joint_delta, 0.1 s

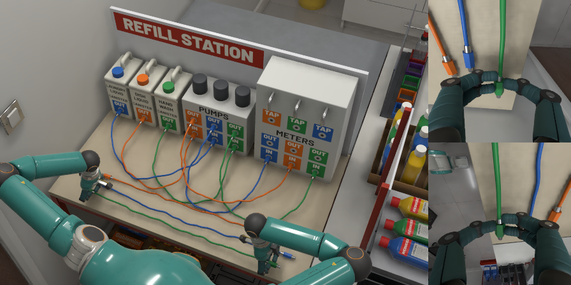R joints 86 61 -77 130 74 -94 90, 367 -192 33, 5 -22 -97, 100 -1 5, 7, tips 0 -13 129, 12 10 130, -12 13 131. L joints 73 105 -80 116 78 -64 35, 376 503 30, 5 23 -97, -100 2 -5, 7, tips 0 13 129, 12 -10 131, -12 -13 131. Torso joints 439. Base. Camera -415 -410 1623, 57 29 -77, 42 -91 -3

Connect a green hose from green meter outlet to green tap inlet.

R556525529523574479488493t500520486i500484490m500480489 L534549530522555468452493t500480486i500518488m500518489 B500500500
